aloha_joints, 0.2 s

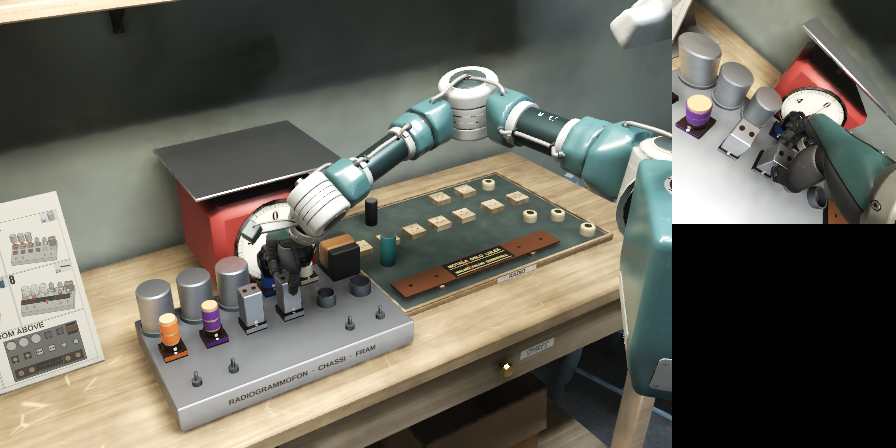R joints 96 38 -107 97 56 -87 108, 611 -175 118, 1 -1 -100, 71 -70 2, 28, tips 15 25 124, 23 68 125, 7 68 125, -10 43 57, -22 41 51. Torso joints 729. Base. Camera 234 736 779, 26 -83 -49, -96 -28 -3
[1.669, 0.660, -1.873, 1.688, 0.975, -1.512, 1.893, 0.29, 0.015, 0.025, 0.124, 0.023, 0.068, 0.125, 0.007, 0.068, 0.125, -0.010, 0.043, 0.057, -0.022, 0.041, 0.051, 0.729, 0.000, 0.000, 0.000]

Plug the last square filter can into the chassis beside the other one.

[1.648, 0.654, -1.879, 1.675, 0.963, -1.497, 1.899, 0.13, 0.019, 0.062, 0.109, 0.021, 0.050, 0.118, 0.006, 0.050, 0.118, -0.011, 0.043, 0.056, -0.022, 0.041, 0.052, 0.728, 0.000, 0.000, 0.000]
